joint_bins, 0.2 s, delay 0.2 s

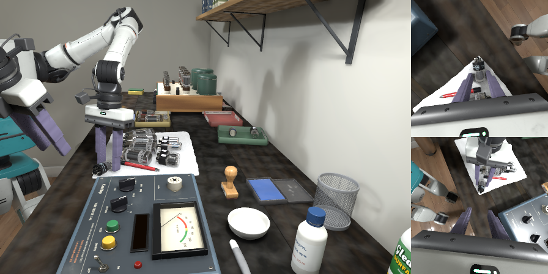R joints 115 22 -107 81 -44 70 -53, 477 13 135, -12 45 -89, 97 24 0, 49. L joints -50 144 43 110 -61 56 -23, 437 173 18, 3 -12 -99, -97 -24 0, 41. Torso joints 288. Camera 1057 -249 369, -53 78 -34, 81 58 5

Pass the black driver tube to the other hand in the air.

128 128 128 128 128 128 128 98 133 125 130 128 132 133 125 81 128
